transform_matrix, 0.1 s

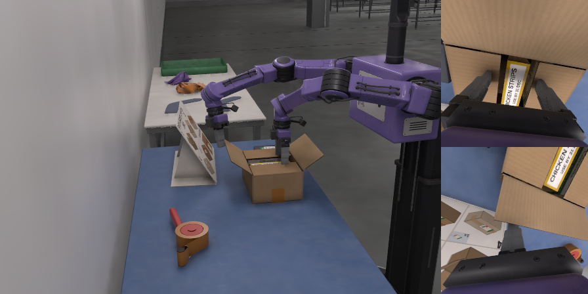R 642 -252 174, -9 19 -98, -40 89 21, 0. L 417 -148 133, 0 0 -100, 11 99 0, 94. Base. Camera 985 1489 822, -18 -92 -35, -98 21 -4
right matrix: -0.913 -0.398 -0.087 0.642 -0.408 0.893 0.191 -0.252 0.002 0.210 -0.978 0.174; gripper: 0.000
left matrix: -0.994 0.108 -0.001 0.417 0.108 0.994 0.003 -0.148 0.002 0.003 -1.000 0.133; gripper: 0.094
base: 0.000 0.000 0.000

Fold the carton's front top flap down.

right matrix: -0.912 -0.401 -0.086 0.594 -0.410 0.892 0.191 -0.249 0.000 0.210 -0.978 0.199
left matrix: -0.994 0.107 0.001 0.417 0.107 0.994 0.005 -0.148 -0.001 0.005 -1.000 0.132
